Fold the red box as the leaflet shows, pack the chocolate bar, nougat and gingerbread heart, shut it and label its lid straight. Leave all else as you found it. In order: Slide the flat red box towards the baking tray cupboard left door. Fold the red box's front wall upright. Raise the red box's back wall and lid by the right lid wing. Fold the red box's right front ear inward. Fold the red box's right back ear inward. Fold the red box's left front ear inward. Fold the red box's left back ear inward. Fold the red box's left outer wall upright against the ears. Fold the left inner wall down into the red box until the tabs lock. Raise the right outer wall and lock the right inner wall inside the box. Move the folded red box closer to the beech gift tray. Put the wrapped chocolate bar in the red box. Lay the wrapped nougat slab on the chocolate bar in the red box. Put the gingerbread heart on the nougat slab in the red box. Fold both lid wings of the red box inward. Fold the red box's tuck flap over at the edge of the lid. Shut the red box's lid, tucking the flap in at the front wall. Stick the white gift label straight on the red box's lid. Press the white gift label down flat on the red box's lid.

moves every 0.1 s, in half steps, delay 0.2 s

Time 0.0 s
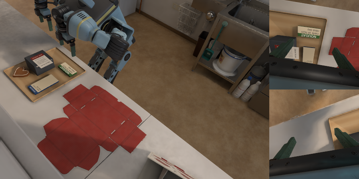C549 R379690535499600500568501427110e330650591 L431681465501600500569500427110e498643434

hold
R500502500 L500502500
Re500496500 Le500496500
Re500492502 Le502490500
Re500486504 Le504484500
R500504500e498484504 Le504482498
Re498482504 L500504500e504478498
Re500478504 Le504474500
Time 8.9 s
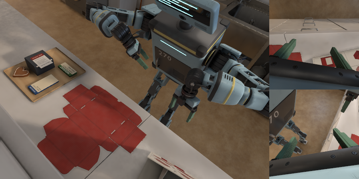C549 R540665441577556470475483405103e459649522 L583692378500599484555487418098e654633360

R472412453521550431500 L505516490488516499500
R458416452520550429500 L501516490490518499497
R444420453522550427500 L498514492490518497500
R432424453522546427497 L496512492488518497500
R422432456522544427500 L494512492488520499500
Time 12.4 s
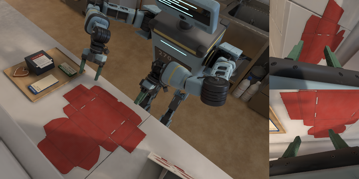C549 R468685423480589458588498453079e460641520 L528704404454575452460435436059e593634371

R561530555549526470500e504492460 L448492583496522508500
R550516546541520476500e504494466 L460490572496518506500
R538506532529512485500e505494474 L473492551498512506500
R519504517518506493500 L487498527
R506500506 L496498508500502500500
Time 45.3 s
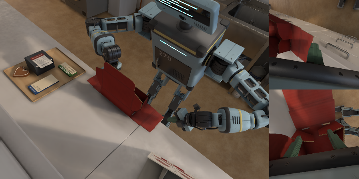C549 R493708439500600500567500574073e461666508 L576717386452577543557564449000e677662366

L500554508500488500500
R502518502504500498497 L499566512500486500500
R504518502504500498500 L485548523500490500500
L469512528
R504518504 L473470521502504502500
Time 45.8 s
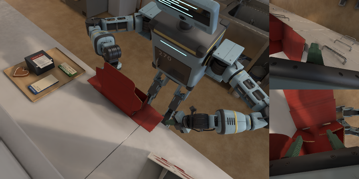C549 R492709438499600499567501574069e461666508 L575729389448577538561564454000e676666365

L482440509504510506500
L486426507506512508500
L482426509506510508510e492478494
L475428511508506510500
L467432516511502511521
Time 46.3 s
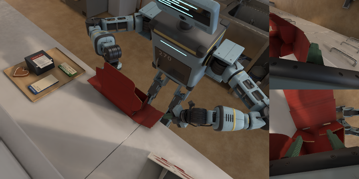C549 R493709438499600499567501574070e461666508 L570715393448573545555569452003e673663364

L459442524508500510500
L453450530504500506515
L448462537500500500500
L444472541498500498514
L444486545496500496500
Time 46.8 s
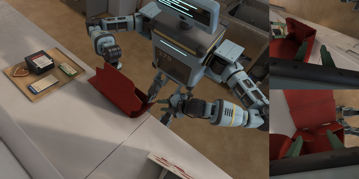C549 R493709439499600500567501574068e461666508 L560702399444567549550574455038e668661361

L444498547496500492509e415484480
L448516547489500487500
L452532542483500481505
L464552532477500475500
L479568519472500467483
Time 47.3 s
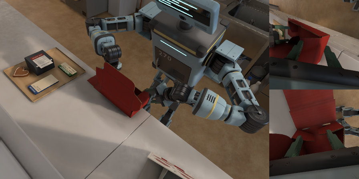C549 R493709438499600499567501574068e461666508 L545702412452577542557564449066e640657355

L492570506464500458500
L504564496455500450476e377462526
L510546492451500444500e370450541
L513530489455500448490e380456550
L511514489472500469490
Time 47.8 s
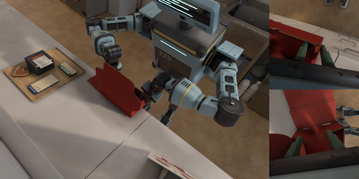C549 R493709438499600499567501574068e461665508 L543717413487599511574517435032e609649361

L508500492494500492492
L506494494
L504494494504500504495
L502492496
L502492496500500500486
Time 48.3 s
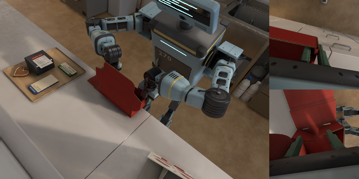C549 R493709438499600499567501574068e461666508 L545718412499600500575501434014e602646364

L502494496500500500500
hold
L500496498502500502500
hold
hold
L500500500502500502507
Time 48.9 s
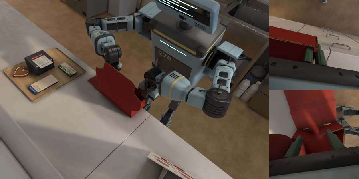C549 R493709438499600499567501575068e461666508 L545717411500600500575500434008e602645364

L498506500
L498512500
L498518500
L498520500
L498520500504500502507
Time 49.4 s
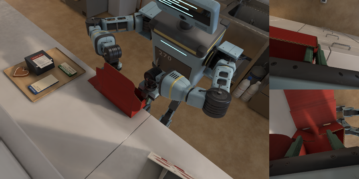C549 R493709438499600499567501575068e461666508 L545718411500600499575499434009e602645364

L498518500
hold
hold
hold
L498500498500500500500
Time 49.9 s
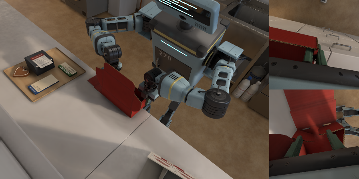C549 R493709438499600499567501575068e461666508 L545719411500600499575499434009e602646364

hold
hold
hold
L498500498500500500505
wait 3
R500518504506500496495 L498500500500500500510
L498500500500500500507
hold
R502520504504500498500
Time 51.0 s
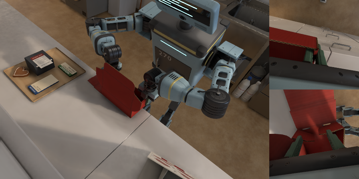C549 R493708438500600499567501575063e461666508 L545719411501600499575499433016e601646364

L500500498502500502500
L500498500
L500494500502498502500
R502518504506500496497 L500488500
L500486500502500500500
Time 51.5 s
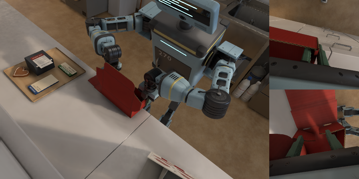C549 R493709438499600498567502575063e461666508 L545719412499600500575500433016e602646363

hold
hold
L500500498500500500492
L500500498500500500492
L496500500500500500495
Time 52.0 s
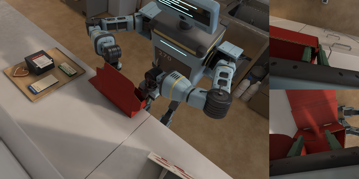C549 R492709438499600498567502575060e461666508 L545717412499600501575501434015e603646363

L496500500500500500495
hold
hold
L496504500502498502506
L498510498
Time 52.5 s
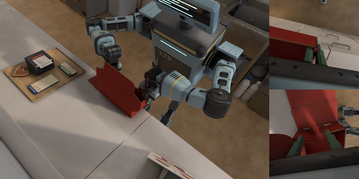C549 R492709438499600498567502575060e461666508 L546717411500600500574500433008e602645363

L498516498
L498522498
L498526498500498502506
L498526498502498502506
hold
